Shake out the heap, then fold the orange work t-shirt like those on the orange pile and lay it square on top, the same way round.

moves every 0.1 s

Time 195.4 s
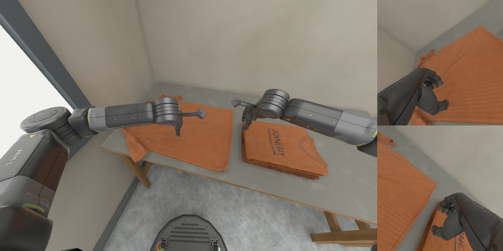C547 R563608349500600500526500596042t515519624i521575626m504575625r487575622l473578609e619557275 L484608343500600501499501400042t515481624i521425625m504424625r488424621l472423609e405564304 E502544

R471508467 L459508498500507500500e458499475
R472509467 L458509497500506500500
R473510467 L458509497500506500500
R475513467 L460511497499507500500
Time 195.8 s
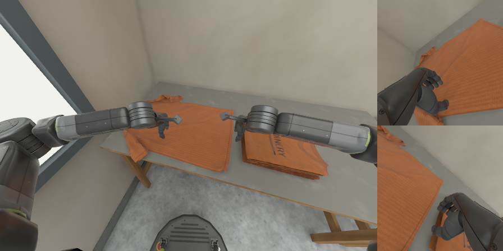C547 R552612336500600501527499596042t515519624i521575626m504575625r487575622l473578609e617560278 L468612342500600500490501401042t515481624i521425625m504424625r488424621l472423609e389565293 E502544

R475516467 L461512497500507500500
R477519469 L463514497500506500500
R479522470 L464515496500506500500
R481524470 L466516496500506500500
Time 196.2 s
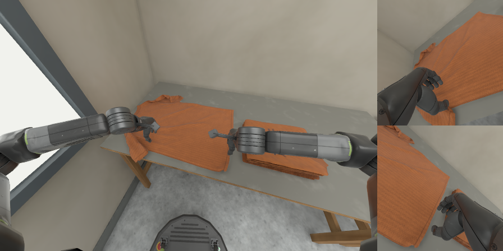C547 R543620324500600501527499596042t515519624i521575626m504575625r487575622l473578609e613565282 L453618342501600500480500402042t515481624i521425625m504424625r488424621l472423609e377565280 E502544

R482524471 L468516496500506500500
R485520476e486515509 L474513497500505500500
R489515482e490510507 L481510498500504500500
R495508490 L490505499
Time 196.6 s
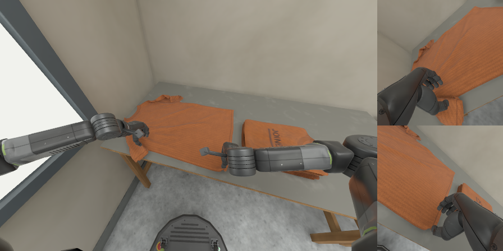C547 R537628314500600501527499596042t515519624i521575626m504576625r487575622l473578609e609571285 L442624341501600500473500404042t515481624i521425625m504424625r488424621l472423609e371565271 E502544

hold
hold
hold
hold
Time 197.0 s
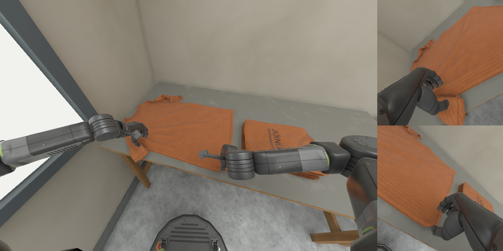C547 R536629313500600500527500596042t515519624i521575626m504575625r487575622l473578609e608572285 L441625341501600500472500404042t515481624i521425625m504424625r488424621l472423609e371565270 E502544

hold
R501500501 L502499499
R502500501
hold
hold
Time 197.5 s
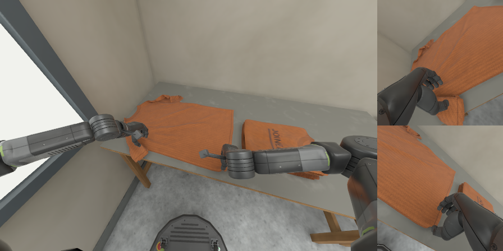C547 R537630314500600500527500596042t515519624i521575626m504575625r487575622l473578609e608572285 L441625341501600500472500404042t515481624i521425625m504424625r488424621l472423609e371565270 E502544

hold
R499501498 L498501499501502500500
R498502497 L495504499501505500500
R497504496 L491508499502508500500
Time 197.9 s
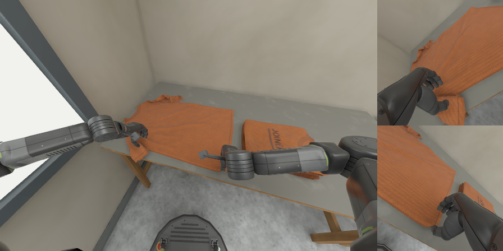C547 R536630313500600500527500596042t515519624i521575626m504576625r487575622l473578609e608572285 L440626341501600501468501405042t515481624i521425625m504424625r488424621l472423609e370565269 E502544

R497506496501500499500 L490511499503510499500
R497508495 L490513498503511499500
R497510495502500500500 L492514498503512498500
R498511497 L494515498502512499500
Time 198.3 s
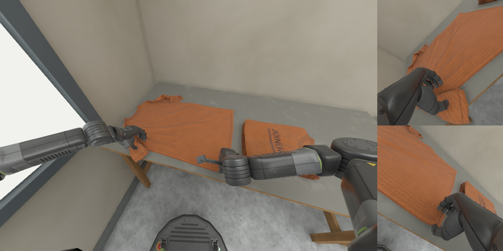C547 R535634312501600502527498596042t515519624i521575626m504576625r487575622l473578609e606575286 L436632340503600505453506412042t515481624i521425625m504424625r488424621l472423609e368565265 E502544

R499513498501500500500 L496516499502511499500e498498497
R500514499 L498516499502507499500
R501514499 L499515499501504500500
R501512498 L500513498500502500500
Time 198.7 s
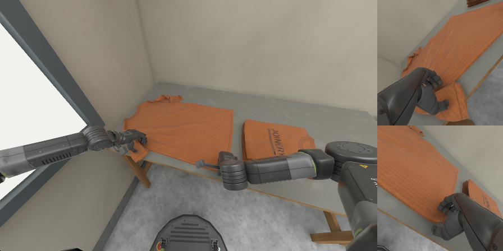C547 R534640311501600503527497596042t515519624i521575626m504575625r487575622l473578609e605578286 L435638340504600506445507417042t515481624i521425625m504424625r488424621l472423609e368565264 E502544

R501509499 L501509499500502500500
R501505499
hold
Lt500501500
hold
L501500500
R501502500t500506500i500495500m500495500r500494500l500494500 Lt500496500i500504500m500505500r500505500l500504500
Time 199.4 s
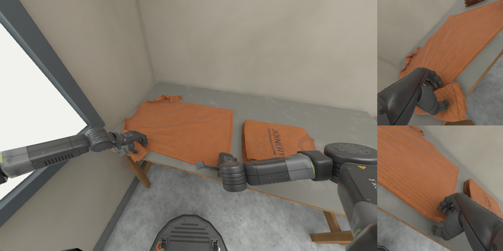C547 R534641311501600503527497596042t515519624i521575625m504575625r487575622l473578609e605579286 L435640340504600506444507417042t515481624i521425625m504424625r488424621l472423609e368566265 E502544

R501501501 L500500499
R501501502i500495500m500495500l500494500 L499500498i500504500m500505500l500504500
R502501503t500505500i500494500m500495500r500494500l500495500 L499500497t500496500i500504500m500505500r500505500l500504500
R502501503t500505500i500494500m500495500r500494500l500495500 L499500497i500504500m500505500l500505500
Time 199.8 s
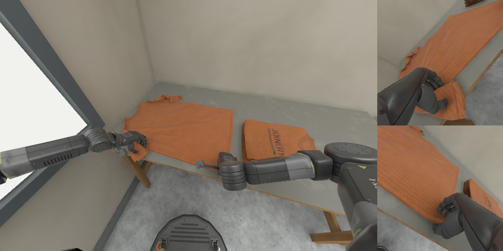C547 R534641312501600503527497596032t515523625i521570626m504570625r487569622l473571609e605579286 L435640339504600506444507417033t515477624i521429625m504430625r488430621l472427609e368566264 E502544

R502501503i500494500m500495500r500494500l500495500 L499500498t500497500i500504500m500505500r500504500l500505500
R502501502t500505500i500494500m500495500r500494500l500495500 L499499498t500497500i500504500m500505500r500504500l500505500
R502501502t500506500i500494500m500495500r500494500l500495500 L499499497t500497500i500504500m500505500r500504500l500505500
R502501502t500506500i500494500m500495500r500494500l500495500 L499500497t500497500i500504500m500505500r500504500l500505500
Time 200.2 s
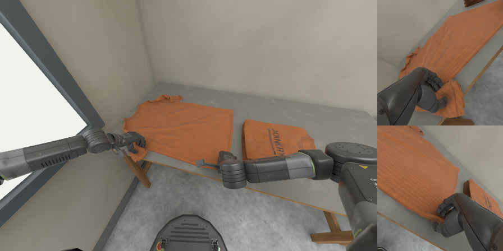C547 R535641313501600503527497596021t515528625i521563626m504564625r487561622l473565609e605579286 L434640338504600506444507417023t515473624i521434625m504437625r488435621l472433609e368566263 E502544

R502501502t500506500i500493500m500495500r500494500l500495500 L499500498t500497501i500504501m500505500r500504500l500506500
R502501502t500506499i500493499m500495500r500494500l500496500 L499499498t500497501i500504501m500505500r500504500l500506500
R502501502t500506499i500493499m500495500r500494500l500496500 L499499497t500497501i500505500m500505500r500504500l500506500
R502501502t500506500i500493499m500495500r500494500l500496500 L499499497t500495500i500507499m500506500r500505500l500506500
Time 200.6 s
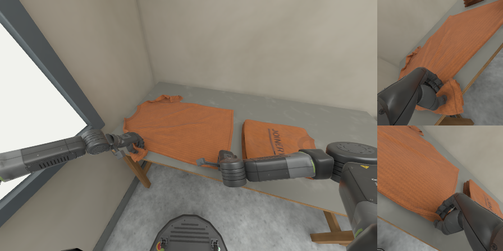C547 R535641315501600503527497596008t515534624i521557626m504558625r487554622l473559609e606578285 L433640337504600506444507417013t515469625i521439626m504442626r488440621l472441609e367565262 E502544

R502501502m500495500r500494499l500496500 L499500497t500495500i500507500m500506500r500505500l500506500
Rt500504500i500495500m500495500r501495499l500495500 Lt500495500i500506500m500506500r500505500l501506500
R501501500t500506499i500495499m500495500l500495500 L500499499t500495500i500506500m500506500r500505500l501506500
R501501500t500507500i500494499m500495500l500495500 Lt500494500i500507499m500506500r500505500l501505500
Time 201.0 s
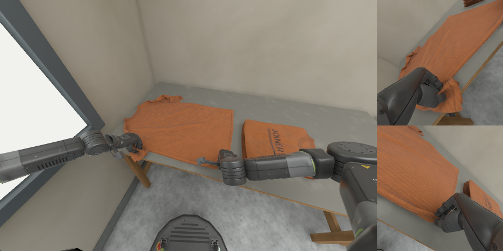C547 R535641315501600503527497596001t515536625i521552626m504553626r488548621l472554609e606578286 L433640337504600506444507417002t515464625i521446626m504449626r488445622l472448610e367565262 E502544

Rt500504499m500494499r500499500l500495500 Lt500493499i500507498m500505499r500505500
Rt501510497i499495498m500497498 Lt500495499i500504499m500503499r500506500
Rt502522492i498488496m501493497 Lt501483494i499510496m501507496
Rt504533486i498483493m501491496 Lt502473489i498516494m501510495
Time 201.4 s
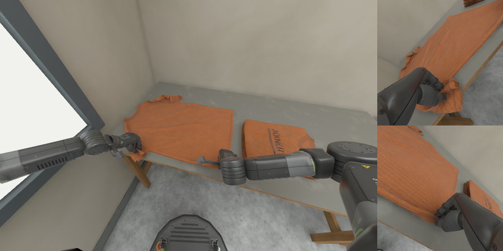C547 R535641316501600503527497596000t514536626i521551626m503552626r488547621l472549609e606578286 L433640337504600506444507417000t515464626i522447626m503450627r487452622l473451610e367565262 E502544

Rt504536484i498481492m501490495 Lt504465484i497520491m502512494
hold
hold
hold
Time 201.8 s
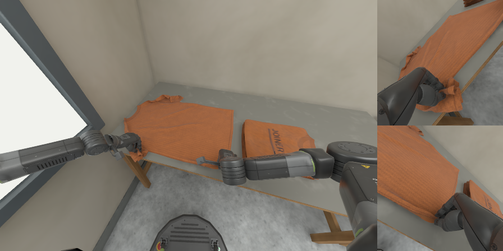C547 R535641316501600503527497596000t514536626i520550625m503552626r488547621l472549609e606578286 L433640337504600506444507417000t515461625i522449626m504450627r488453622l473451610e367565262 E502544

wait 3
R502499500 L500494501500498500500
R502496501 L499488502500496500500
R502492502m502489495 L497479505500493500500
R502489503 L495474507500492500500
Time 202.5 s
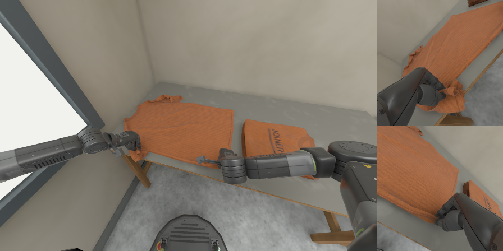C547 R536640316501600503527497596000t514537626i520550625m503552626r488547621l472549609e606577285 L432636338504600506449507414000t515461625i522449626m504450627r488453622l473451610e366564261 E502544

R502488504 L495472508500491500500
R503488505499500500500 L495472509500490500500
R503488506 L495472511500490500500
R503489506 L495472512501490500500
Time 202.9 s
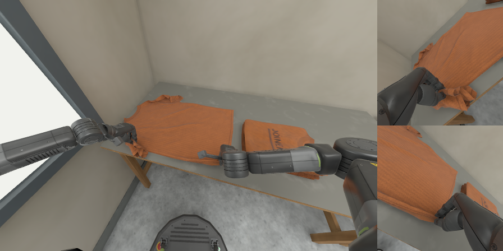C547 R536635318501600502527498596000t514536626i520550625m504552627r488547621l472549609e607574286 L430625342503600507461507408000t515461625i522449626m504450627r488453622l473451610e366562260 E502544

R502490506 L495474512501490500500
R502491507 L494474513502490500500
R503491507 L494475514502490500500
R503492507499500501500 L494476515502490500500
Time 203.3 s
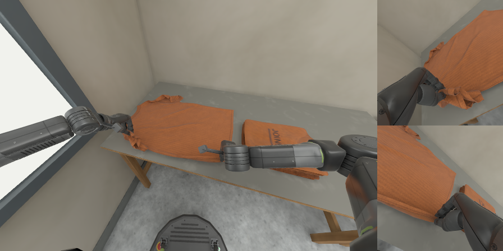C547 R537632321501600502527498596000t514536626i520550625m504552627r488547621l472549609e608572286 L427615347503600509474509404000t515461625i522449626m504450627r488453622l473451610e366560261 E502544

R503492507 L495477517503490500500
R503492508 L495478519503490500500e504494511
R504493509 L496480521503489500500
R504494511499500500500 L497483522503489500500
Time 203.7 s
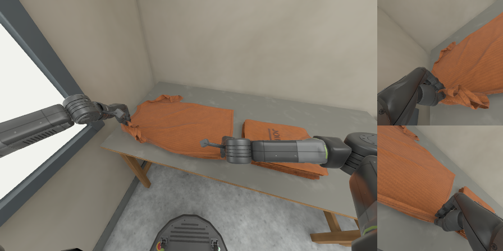C547 R538629324500600501527499596000t514536626i520550625m504552627r488547621l472549609e609569286 L425606355502599513488513402000t515461625i522449626m504450627r488453622l473451610e368558266 E502544

R504494512 L498486524503489500500
R504495513 L500488526504490500500
R505496513 L502491526504491500500
R505497513 L503493525504491500500
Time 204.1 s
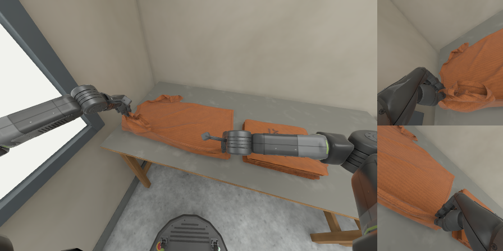C547 R540627330500600500527500596000t514536626i520550625m504552627r488547621l472549609e609568286 L424602366500598517503517402000t515461625i522449626m504450627r488453622l473451610e372559273 E502544

R504497510 L503495521503493501500
R503498507 L503496516503495501500
L502497508502497500500
R501499501
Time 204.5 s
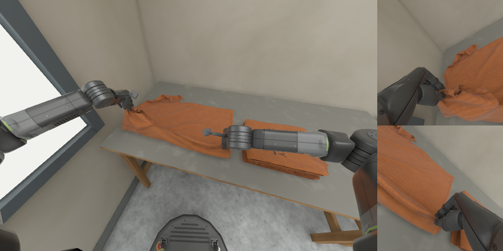C547 R541626333500600500527500596000t514536626i520550625m504552627r488547621l472549609e609567285 L425600373498598521510521403000t515461625i522449626m504450627r488453622l473451610e376560279 E502544

hold
R500499499
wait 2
L500499499
hold
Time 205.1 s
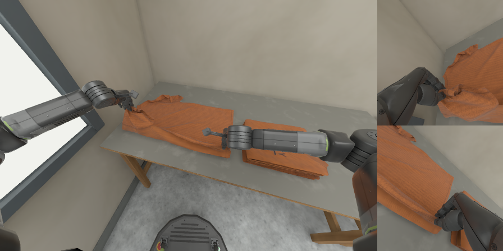C547 R540626333500600500527500596000t514536626i520550625m504552627r488547621l472549609e609567286 L425600373498598521511521403000t515461625i522449626m504450627r488453622l473451610e376560279 E502544

hold
L501499500
R501499501 L502499504
R502499503 L504500509501498500500
R503499506 L505501515502497501500
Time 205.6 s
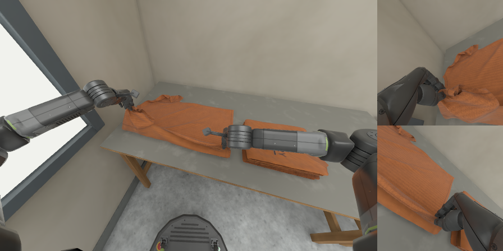C547 R541626334500600500527500596000t514536626i520550625m504552627r488547621l472549609e609567286 L425601375498598521511521403000t515461625i522449626m504450627r488453622l473451610e377560281 E502544

R503500508 L506502520502496501500
R503500509 L507503522503496501500
R503501509 L507504522503496501500e516502517
R503501509 L507505521503496500500e516502516
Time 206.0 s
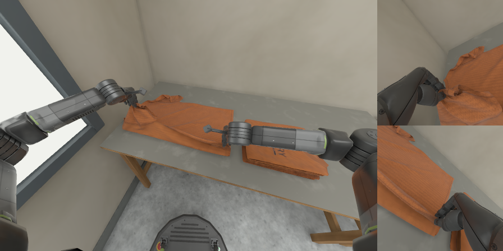C547 R542627338500600500527500596000t514536626i520550625m504552627r488547621l472549609e609567286 L428603384496597524516524404000t515461625i522449626m504450627r488453622l473451610e383562287 E502544

R503501508 L507505521503496500500e517502517
R503502508 L507508520503495501500
R503502509 L507508520503495501500
R503502509 L507509520503496501500
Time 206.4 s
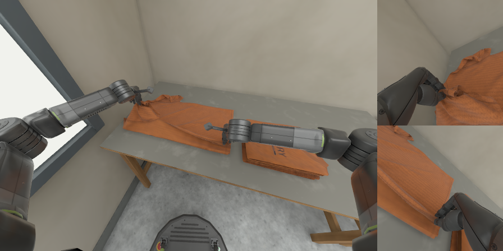C547 R543628341500600500527500596000t514536626i520550625m504552627r488547621l472549609e608567286 L430606393493596527522528407000t515461625i522449626m504450627r488453622l473451610e390563293 E502544

R503502508 L506511520503496501500
R503503508 L506512518503496501500
R503504508 L506513517503496500500
R503505507 L506515517502496500500
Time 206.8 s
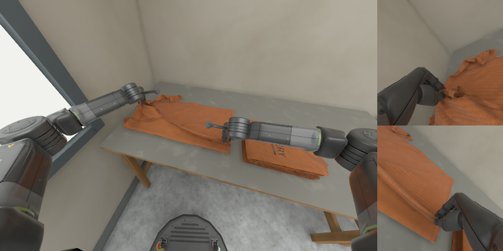C547 R544630345500600500527500596000t514536626i520550625m504552627r488547621l472549609e608567287 L433611401491595530527531409000t515461625i522449626m504450627r488453622l473451610e398567299 E502544

R503505507 L505516516502496501500
R502505507 L505518514502496501500
R502506506 L504518512503496501500
R502506505 L504519511503496501500
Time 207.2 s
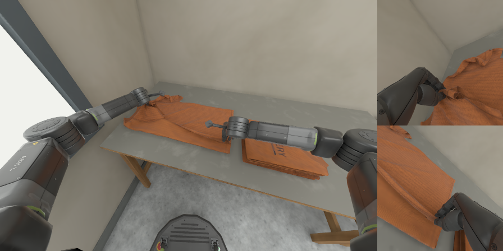C547 R545632348500600500527500596000t514536626i520550625m504552627r488547621l472549609e607568287 L434619407489594532532534411000t515461625i522449626m504450627r488453622l473451610e406571302 E502544

R502506504 L503521509502496501500
R501506503 L503521508502496501500
R501506503 L503521507502496500500e521508506
R500505502 L502518505502497500500
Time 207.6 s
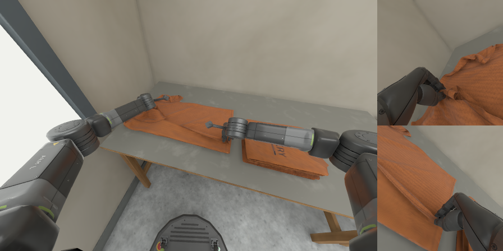C547 R545635350500600500527500596000t514536626i520550625m504552627r488547621l472549609e606570287 L436628411486593533536536414000t515461625i522449626m504450627r488453622l473451610e415576305 E502544

R500503501 L501512503501498501500
R500501500 L500506500
hold
hold
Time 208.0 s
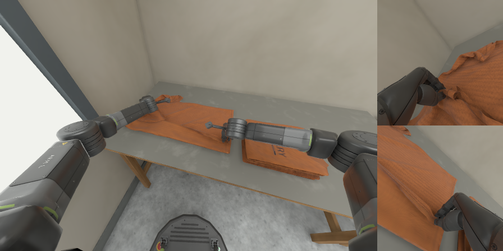C547 R546636351500600500527500596000t514536626i520550625m504552627r488547621l472549609e606570287 L436632412485593534538537415000t515461625i522449626m504450627r488453622l473451610e418577305 E502544

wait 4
L499498499
R499499498
hold
L500499499
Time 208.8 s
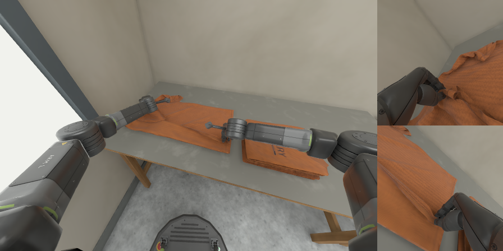C547 R545636350500600500527500596000t514536626i520550625m504552627r488547621l472549609e606570287 L436632412485593534538537415000t515461625i522449626m504450627r488453622l473451610e418577305 E502544

hold
hold
L500501499500499499500
R500500500 L500503499
R500502500 L500506499499499499500
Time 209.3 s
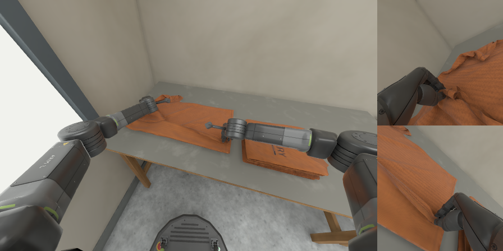C547 R545637351500600500527500596000t514536626i520550625m504552627r488547621l472549609e606570287 L436633412485593534539537415000t515461625i522449626m504450627r488453622l473451610e418578306 E502544

R500504499 L500507500499499500500
R500504499 L500508500499498500500
R500503499 L500508500499498499500
R500502499 L500506499
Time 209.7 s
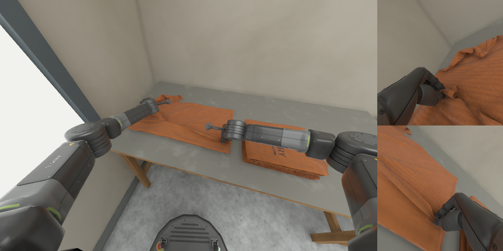C547 R545638351500600500527500596000t514537626i520550625m504552627r488547621l472549609e605571287 L435637413485594531541535416000t515461625i522449626m504450627r488453622l473451610e421579306 E502544

R500502499 L500504499499499500500
L500502499
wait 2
L500499499
hold
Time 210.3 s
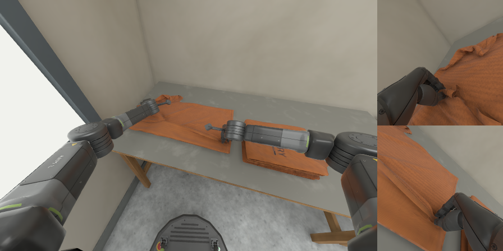C547 R545639351500600500527500596000t514537626i520550625m504552627r488547621l472549609e605571287 L436638413485594531541534416000t515461625i522449626m504450627r488453622l473451610e423580306 E502544

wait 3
R501498500t504532485i499485493m500491495r500502501l499502501 L500497499t503472487i497516493m500509494r500498500l499498500
R501496500t502515494i501499499m500503498r499508501l498508501 L500496500t502488494i498500499m499496498r499489501l497490501
R501495501t501492498i500519501m499520501r499526502l498519501 L499494500t500510499i499485500m500481500r499480501l498477501
R500495501t499480499i497523500m500522499r499525500l500526500 L499494500t500520500i499481500m501476501r499478500l500477500
